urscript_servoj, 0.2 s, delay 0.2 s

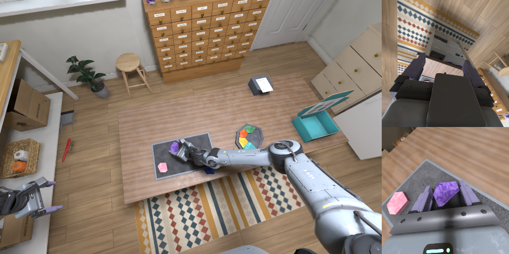R joints 43 24 -104 77 12 -19 -117, 485 18 899, 56 55 -62, 70 -71 0, 65. L joints -17 106 -20 110 -44 3 -141, 337 525 1094, 10 -5 -99, 95 31 8, 94. Torso joints 727. Head -13 66. Camera 218 -14 1757, 40 -9 -91, -23 -97 0
servoj([0.7545, 0.4251, -1.8172, 1.3453, 0.2041, -0.3381, -2.0437]) # right
rq_move(79) # right
servoj([-0.2892, 1.8472, -0.3543, 1.9228, -0.7648, 0.0572, -2.4696]) # left
rq_move(0) # left
set_torso([0.727])
set_head([-0.2347, 1.1513])

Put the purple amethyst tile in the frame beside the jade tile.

servoj([0.7942, 0.4976, -1.8040, 1.4775, 0.1707, -0.3931, -2.0418]) # right
rq_move(103) # right
servoj([-0.2906, 1.8458, -0.3524, 1.9234, -0.7656, 0.0561, -2.4692]) # left
